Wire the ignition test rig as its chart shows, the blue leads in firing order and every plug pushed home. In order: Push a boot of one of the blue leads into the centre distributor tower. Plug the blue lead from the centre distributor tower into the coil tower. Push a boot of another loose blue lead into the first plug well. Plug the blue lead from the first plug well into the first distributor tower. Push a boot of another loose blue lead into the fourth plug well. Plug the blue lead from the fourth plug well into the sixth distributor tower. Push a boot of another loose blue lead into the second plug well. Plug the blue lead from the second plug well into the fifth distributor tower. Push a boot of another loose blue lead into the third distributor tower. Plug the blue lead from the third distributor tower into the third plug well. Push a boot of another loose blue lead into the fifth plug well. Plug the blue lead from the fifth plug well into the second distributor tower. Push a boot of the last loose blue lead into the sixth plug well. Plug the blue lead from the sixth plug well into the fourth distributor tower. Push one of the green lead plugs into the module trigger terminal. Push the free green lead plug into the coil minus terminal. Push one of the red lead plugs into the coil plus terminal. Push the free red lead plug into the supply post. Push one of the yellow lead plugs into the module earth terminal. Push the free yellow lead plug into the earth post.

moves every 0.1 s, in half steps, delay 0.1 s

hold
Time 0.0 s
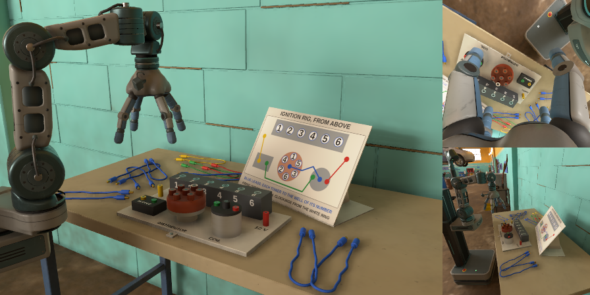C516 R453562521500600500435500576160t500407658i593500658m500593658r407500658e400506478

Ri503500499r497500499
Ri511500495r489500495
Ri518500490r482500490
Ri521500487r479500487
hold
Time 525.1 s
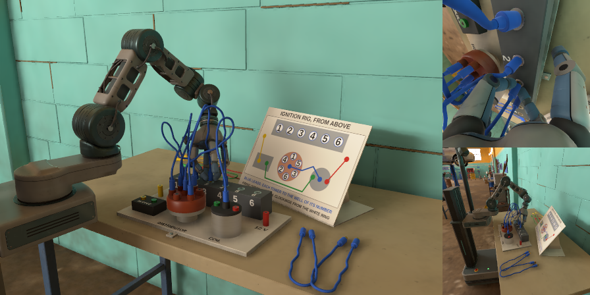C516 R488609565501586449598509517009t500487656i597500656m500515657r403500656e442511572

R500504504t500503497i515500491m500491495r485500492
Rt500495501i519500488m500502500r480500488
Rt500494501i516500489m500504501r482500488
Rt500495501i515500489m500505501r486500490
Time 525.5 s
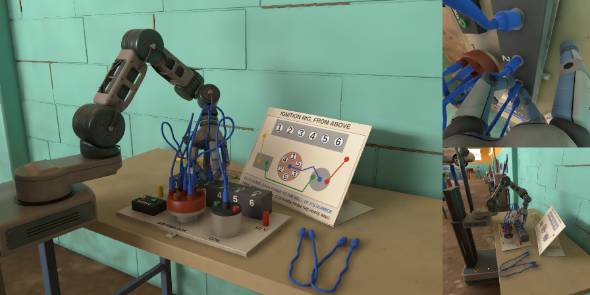C516 R488609566501586449598509518014t500483657i615500646m500516657r385500646e441511572

R500502502i509500493r491500492
R500498500501498494500t500498500i506500495m500505501
R498492500503496492500
R496488498505496492500m500501500
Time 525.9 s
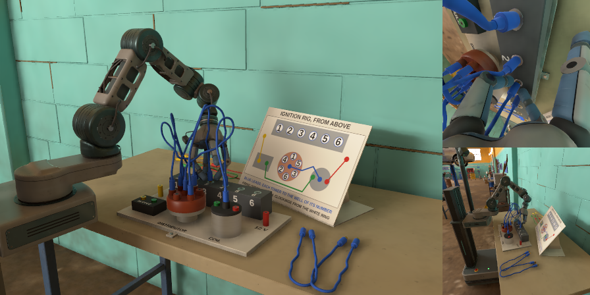C516 R489609566504587450598506519021t500481657i624500638m500521658r376500639e440509571

R496488498503496494500m500499500
Rt500498501m500498500
R498496500500498498500
hold
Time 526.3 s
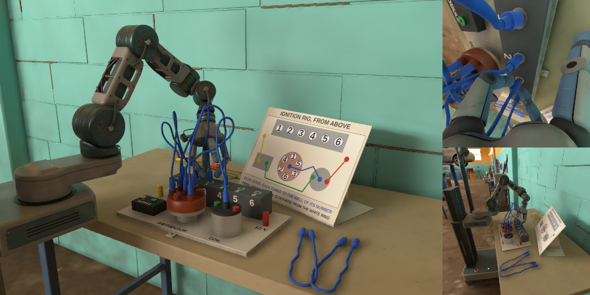C516 R488607566507587451598504520020t500480658i624500638m500519658r376500638e438508570

hold
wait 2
Rt500500501
hold
R498500496502498498500t500500501
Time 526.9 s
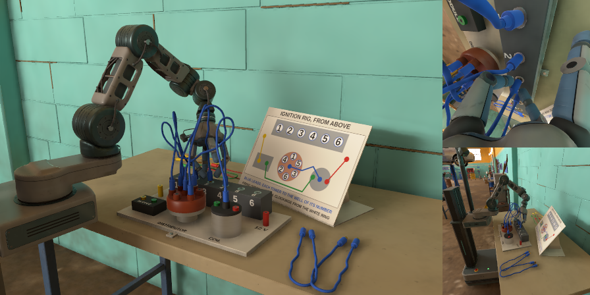C516 R488607566507587451598503520020t500480658i624500638m500519658r376500638e438508570

R499500494502498496500t500507499m500495500
Rt500507499
R498500498500498498500t500507499m500495500
Rt500502499m500498499
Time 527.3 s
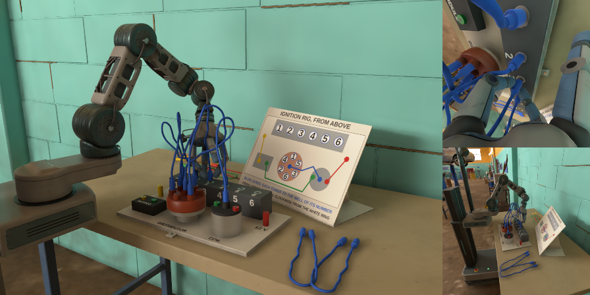C516 R488607565508587452598502521013t500485658i624500638m500517658r376500638e437507569

R500500500t500511494i498500501m500484491r502500501
Rt500520488i495500504m500471482r505500504
Rt500525484i493500506m500464475r507500506
Ri493500505r507500505
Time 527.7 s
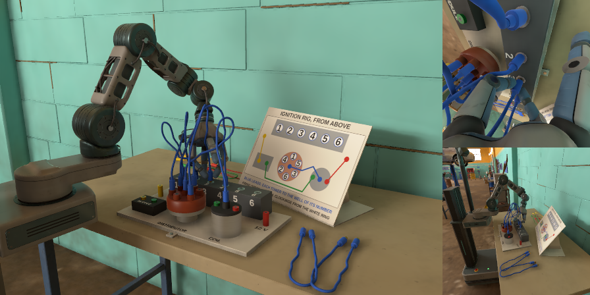C516 R488607565509587452598502521009t500487657i621500640m500515658r379500641e437507569

Ri493500505r507500505
Ri493500505r507500505
Ri493500505r507500505
Ri493500505r507500505
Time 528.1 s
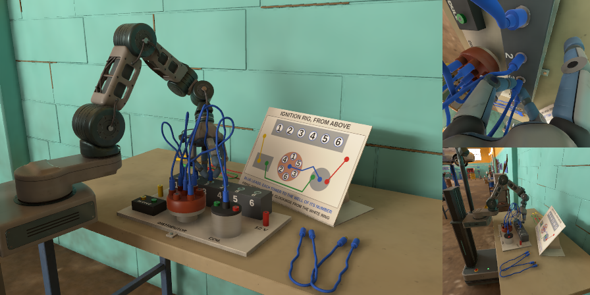C516 R488607565509587452598502521009t500487657i613500647m500515657r387500647e437507569

Ri493500505r507500505
Ri493500504r507500504
R500502500i492500504r508500504
R500506502
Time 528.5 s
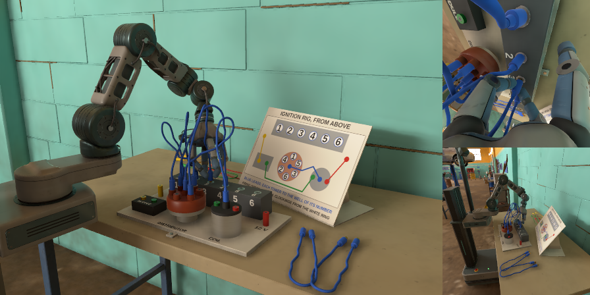C516 R488607565509587452598502521009t500487657i605500652m500515657r395500652e437507569

R498510502i494500503r506500503
R500514502
R500516502
R500516502
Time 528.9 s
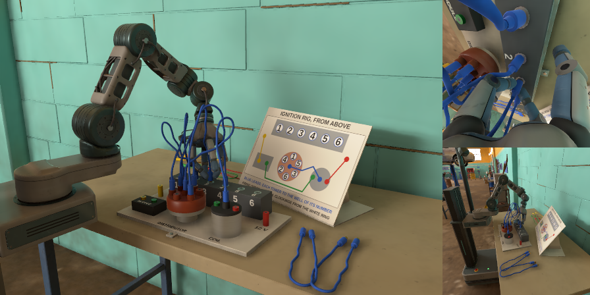C516 R488608565509587452598501521008t500488657i598500655m500515657r402500655e437507569

R500516502
hold
hold
hold
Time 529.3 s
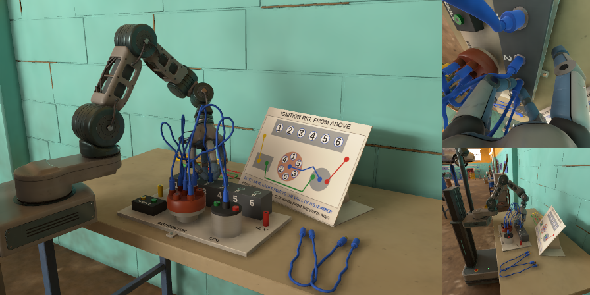C516 R488609565509587452598502521009t500488657i598500656m500515657r402500656e438507570

hold
R500506500
R500502500t500523486
R500502500t500516490i507500497m500474483r493500497
Rt500502497i518500490m500492494r482500490
Rt500492500i520500487m500505499r480500487
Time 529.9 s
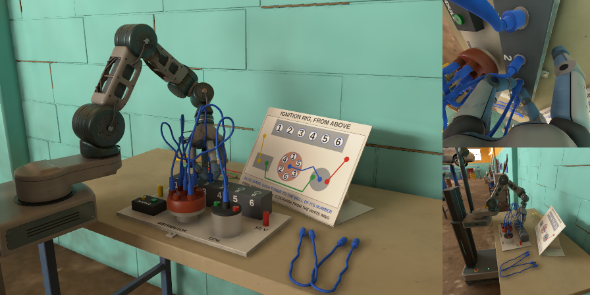C516 R488609565509587452598502522009t500487657i601500654m500515658r399500654e437507569

Rt500490501i519500486m500507500r481500486
Rt500490501i512500490m500507501r488500490
Rt500492501
Ri504500497m500501501
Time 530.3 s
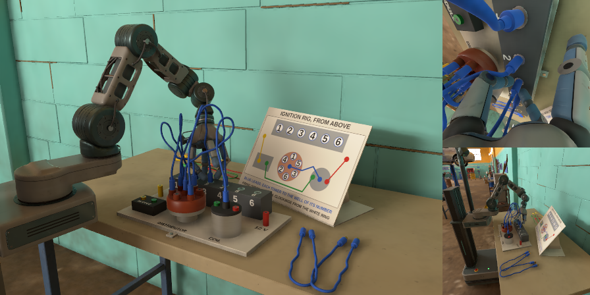C516 R488609565509587452598502521024t500479657i622500640m500522657r378500640e438507570

R496500498t500496501
R496490502m500499500r499500499
R495478506
R497470514t500498501
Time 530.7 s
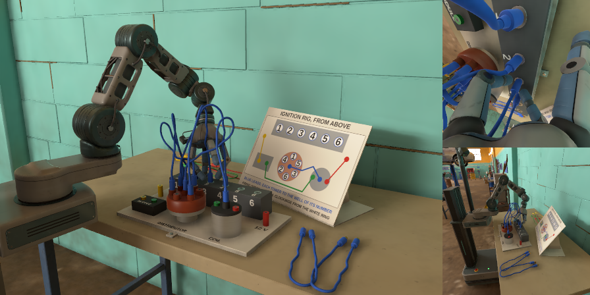C516 R488607566508587452598502521027t500476657i624500638m500522658r377500639e437507569

R498466522502498498500
R500468536506500499500t500500501
R501474546508500499500t500501500
R501478552508500499500t500503500
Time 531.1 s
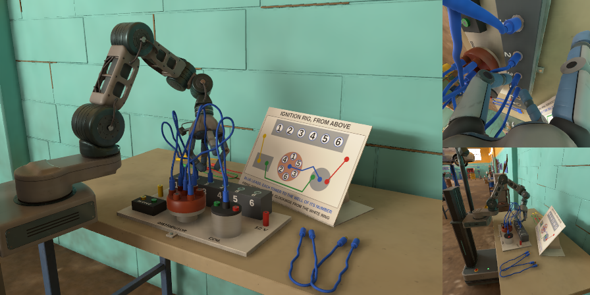C516 R488601572509589455598500521028t500475658i624500638m500522658r376500638e434506570

R500478556508500499500t500503499
R500478560510500499500
R500478560510500501500
R497478562508500501500
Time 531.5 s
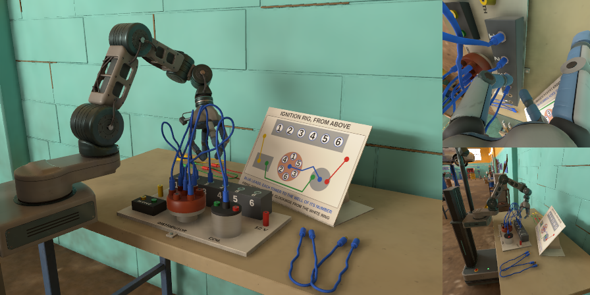C516 R488596584510592461598498521025t500478658i624500638m500522658r376500638e433507573

R497480562508500503500
R499484552508500503500
R500488536506500501500
R500494520
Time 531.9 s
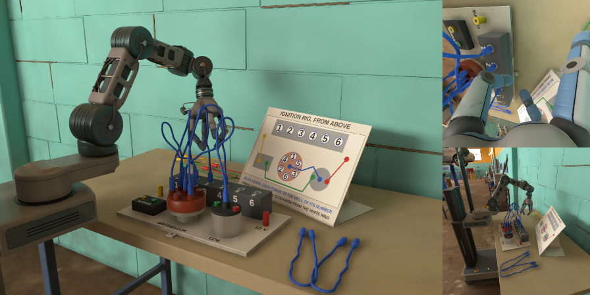C516 R488592596508594466598499521025t500478657i624500638m500522658r376500638e433509578

R499498508
hold
hold
hold
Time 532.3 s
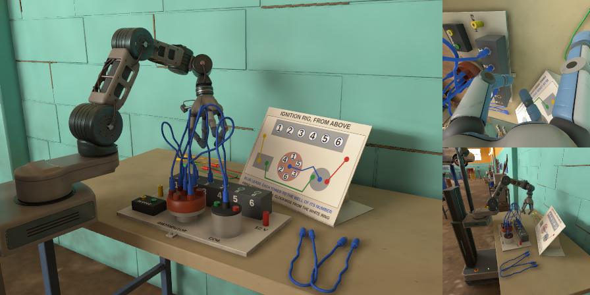C516 R488591598509594467598499521025t500478657i624500638m500522658r376500638e433510579

R493486505504502500500
R483470512508506501500
R469446523516510504500
R459430530520516504500
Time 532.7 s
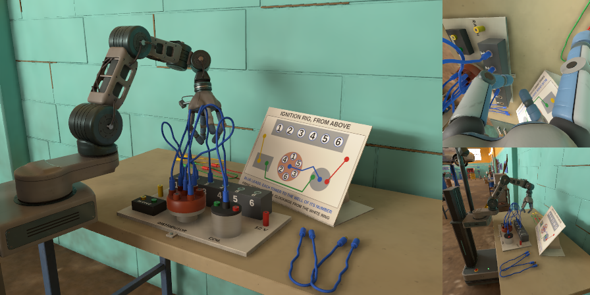C516 R484585601507596472598498517025t500478657i624500638m500522658r376500638e430507576

R449420527522522502500
R440418520522530502500
R431418505522538500500
R427422490520546500500
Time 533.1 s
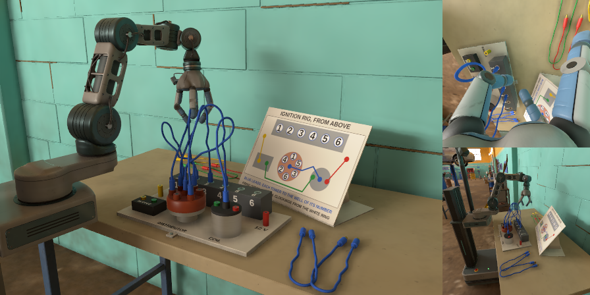C516 R472568605502599487600497496025t500478657i624500638m500522658r376500638e420500568

R422426478518552500500
R427436472514552499500e426484442
R444454476510540501500e443492454
R464472482508528503500e469496473
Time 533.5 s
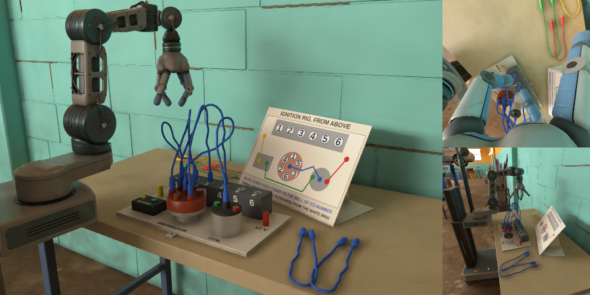C516 R457554601501600499592499462025t500478657i624500638m500522658r376500638e405496556

R483488492e489502489
R494498499500504502500
hold
hold
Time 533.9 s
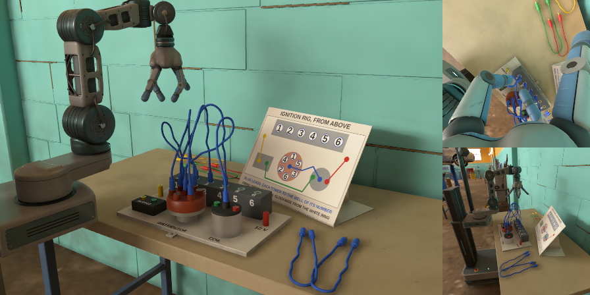C516 R454553600500600500590500456025t500478657i624500638m500522658r376500638e404497554

hold
hold
hold
B495500497
B486500492
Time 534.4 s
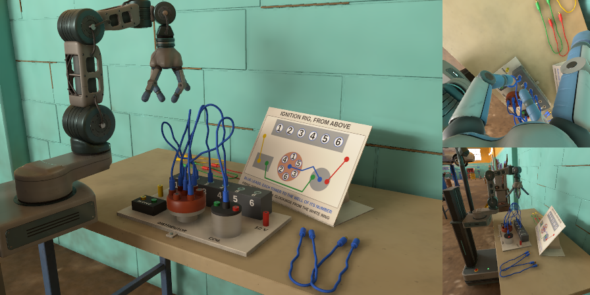C516 R454553599499600500590501456025t500478657i624500638m500522658r376500638e403497554

B475500487
B466501482
B458501477
R500498498 B450501473
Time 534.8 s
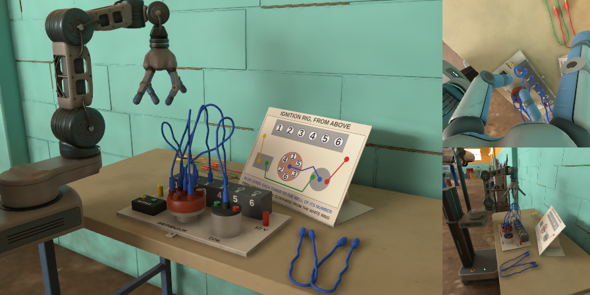C516 R449553584499600500587501451025t500478657i624500638m500522658r376500638e396497541

B444501471
B439502467
R500498498 B435502465
B433502465
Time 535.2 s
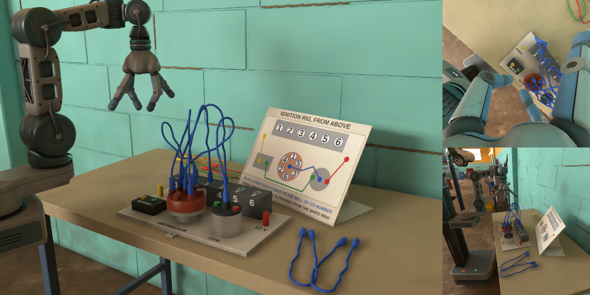C516 R438553556499600500582501442025t500478657i624500638m500522658r376500638e381497519

B433502465
B435502465
B438502466
B442502469
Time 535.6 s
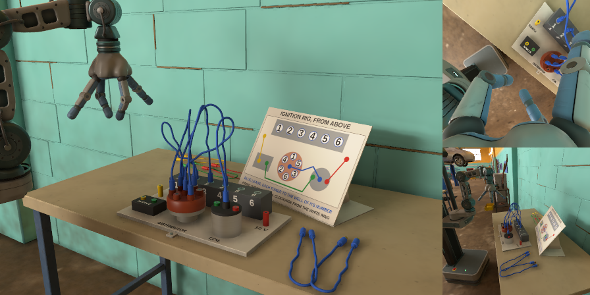C516 R422552528500600500575501434025t500478657i624500638m500522658r376500638e361497498

B447502473
B454501477
R502502502 B463501482
R502502504 B472501486
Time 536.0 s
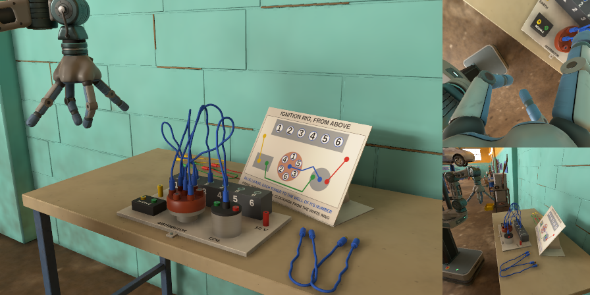C516 R409552509500600501570501429025t500478657i624500638m500522658r376500638e346497483

B482501491
B492501496
B501500495
B508500485
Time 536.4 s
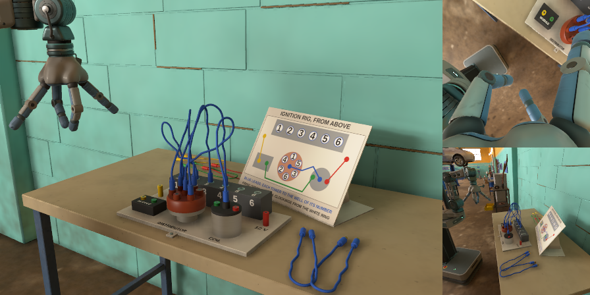C516 R406552506500600500569501427025t500478657i624500638m500522658r376500638e343497480

B514500472
R502500496 B519500459
B525499448
B530499439
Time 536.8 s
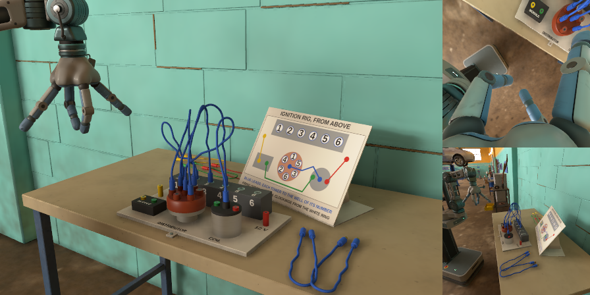C516 R419553496500600500560500420025t500478657i624500638m500522658r376500638e353497478

B533498433
B536498427
R500500498 B538497423
R502500498 B539497421
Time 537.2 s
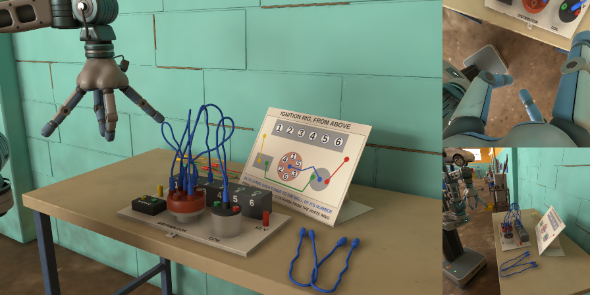C516 R441553475500600500542500409025t500478657i624500638m500522658r376500638e373497471

B539497422
B538497426
B536497430
B533498436
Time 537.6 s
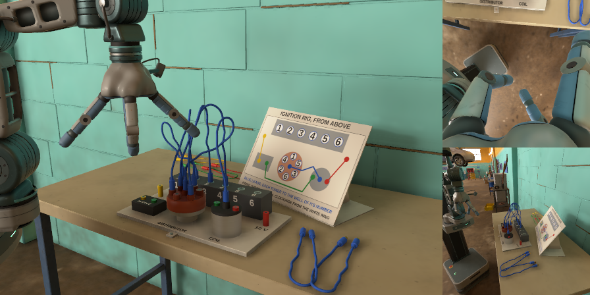C516 R459553447500600501520501402025t500478657i624500638m500522658r376500638e391497458

B529498445
B524498454
B518499465
B512499478
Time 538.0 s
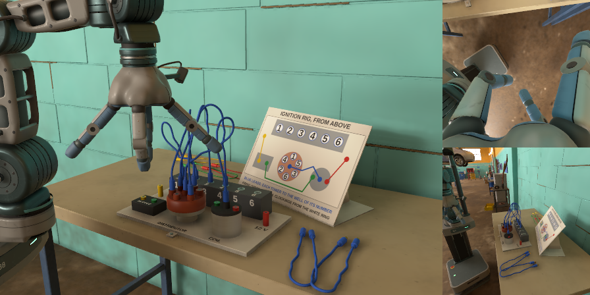C516 R467553426500600501506501400025t500478657i624500638m500522658r376500638e402497448

R498498504 B506499489
R500500504e503498506 B505499501
Re505498507 B510499513
B519500526
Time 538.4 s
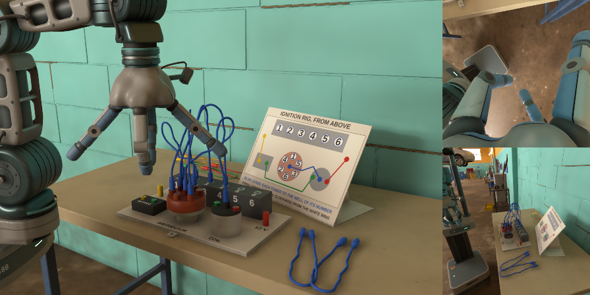C516 R469552425500600501505501400025t500478657i624500638m500522658r376500638e405496448

R504504500 B528500539
B537501551
R502502504 B544502561
B550503569
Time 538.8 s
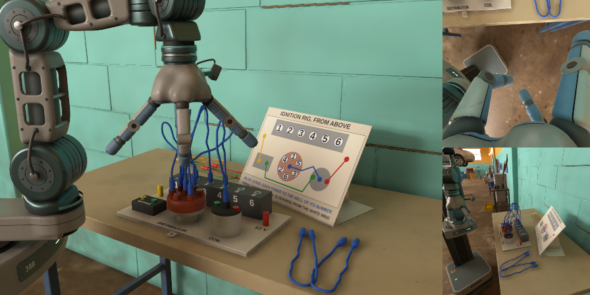C516 R488552440500600500519501402025t500478657i624500638m500522658r376500638e421496454

B554504573
B557504576
B559504577
B559504576
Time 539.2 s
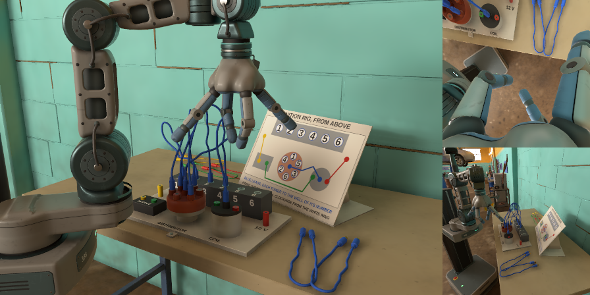C516 R512553469500600500540500408025t500478657i624500638m500522658r376500638e444496467

B556504574
B552504568
B547503561
B540503551
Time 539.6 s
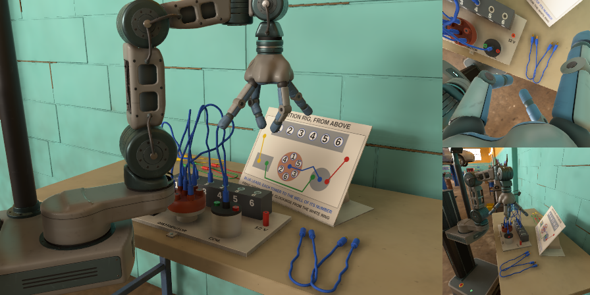C516 R529553501499600500559500419025t500478657i624500638m500522658r376500638e462496484

B532502540
B523502528
B514501515
R500498496
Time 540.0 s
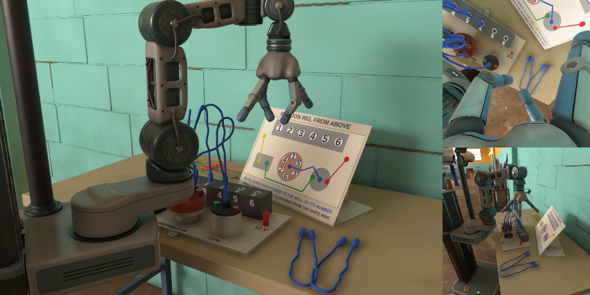C516 R534553516499600500566500425025t500478657i624500638m500522658r376500638e470496493

hold
hold
R500498500
hold
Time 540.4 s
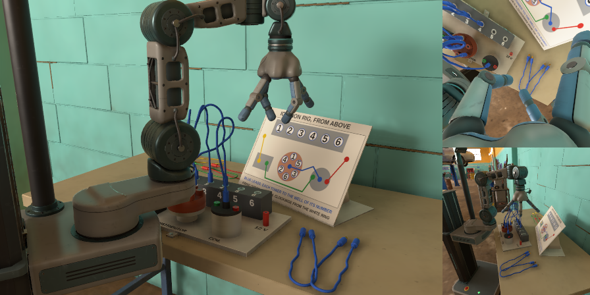C516 R534553516499600500566500425025t500478657i624500638m500522658r376500638e470496493

hold
R508502505500498500500e503502547 B500500500
R510506505e505506587
R500514502500496500500e501510591
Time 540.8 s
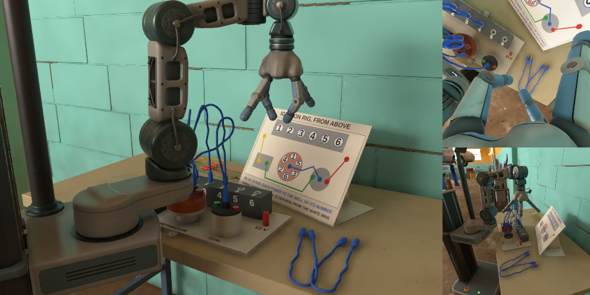C516 R536553516499600501567501426025t500478657i624500638m500522658r376500638e471497502

R497516492498496500500e502512561
R499516490498496500500e508510537
R505520494498494500500e515514532
R512538497498488500500e528534541
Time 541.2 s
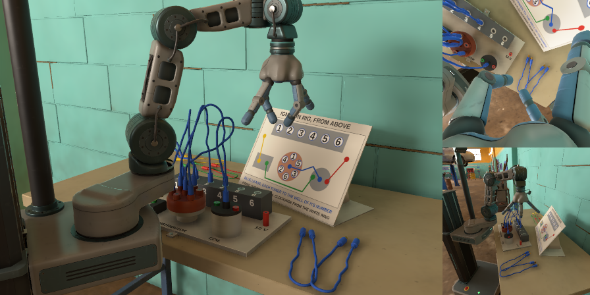C516 R536556515499600501569501428025t500478657i624500638m500522658r376500638e473500512

R517554492498482500500
R526576487498474500500
R532596479498466500500
R539610478498462500500
